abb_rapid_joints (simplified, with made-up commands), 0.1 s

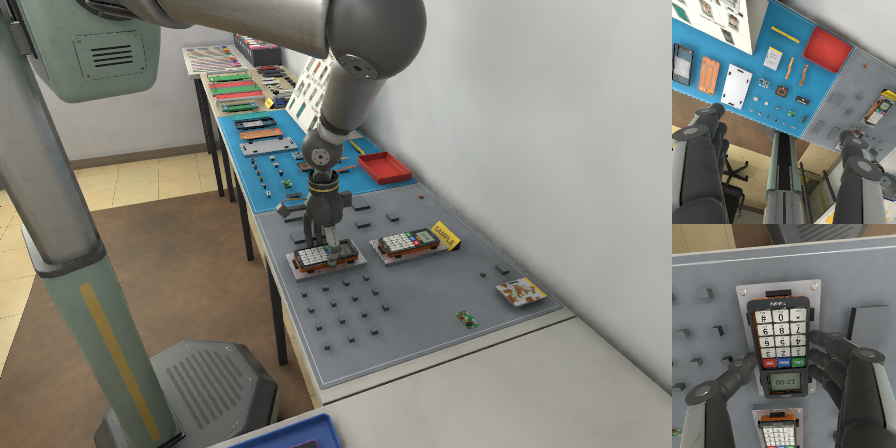R joints 78 72 -121 125 -54 -27 65, 308 -341 36, 1 0 -100, 33 94 0, 57, tips 0 -39 145, 23 36 146, 0 35 146, -23 35 147. L joints 130 4 -125 74 -72 47 -115, 595 52 430, 0 0 -100, 0 -100 0, 126, tips 0 76 145, 23 -74 147, 0 -74 147, -23 -74 147. Torso joints 882. Base. Camera -113 -866 557, 54 63 -56, 76 -65 0
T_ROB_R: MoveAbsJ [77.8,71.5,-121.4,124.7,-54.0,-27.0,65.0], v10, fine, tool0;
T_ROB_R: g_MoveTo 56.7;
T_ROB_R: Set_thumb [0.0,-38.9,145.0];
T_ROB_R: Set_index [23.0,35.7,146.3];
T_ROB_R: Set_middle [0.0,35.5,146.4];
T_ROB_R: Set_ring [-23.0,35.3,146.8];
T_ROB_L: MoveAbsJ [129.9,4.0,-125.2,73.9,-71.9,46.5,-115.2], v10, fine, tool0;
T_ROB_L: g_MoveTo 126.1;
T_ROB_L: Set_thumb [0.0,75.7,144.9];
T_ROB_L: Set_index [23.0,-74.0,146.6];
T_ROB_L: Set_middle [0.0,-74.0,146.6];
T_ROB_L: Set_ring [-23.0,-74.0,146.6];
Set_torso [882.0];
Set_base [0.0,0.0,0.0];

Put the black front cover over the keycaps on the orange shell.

T_ROB_R: MoveAbsJ [77.0,71.8,-121.6,124.5,-52.4,-27.8,63.6], v40, fine, tool0;
T_ROB_R: g_MoveTo 41.8;
T_ROB_R: Set_thumb [0.0,-35.1,145.2];
T_ROB_R: Set_index [23.0,33.5,146.0];
T_ROB_R: Set_middle [0.0,32.9,146.3];
T_ROB_R: Set_ring [-23.0,32.5,146.6];
T_ROB_L: MoveAbsJ [129.9,4.0,-125.1,74.0,-72.0,46.5,-115.2], v10, fine, tool0;
Set_base [0.0,0.1,0.0];
